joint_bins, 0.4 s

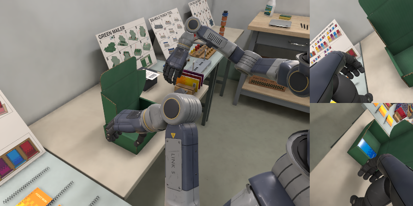R joints 42 77 -53 67 89 -100 -70, 554 -249 940, 14 -12 -98, 0 99 -12, 44, tips 15 17 124, 21 76 125, 4 76 125, -13 77 121, -27 79 110. L joints 36 53 -48 121 21 -105 36, 501 189 964, 24 2 -97, -97 -8 -24, 47, tips 15 -16 124, 21 -77 125, 4 -77 125, -12 -78 121, -27 -80 110. Torso joints 475. Base. Camera 211 514 1402, 42 -69 -59, -86 -52 0

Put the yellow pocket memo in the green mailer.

152 130 132 94 131 114 74 118 128 128 128 128 128 128 128 128 128 128 128 128 128 128 128 128 127 127 128 127 129 128 124 128 128 128 128 128 128 128 128 128 128 128 128 128 128 128 129 128 128 128
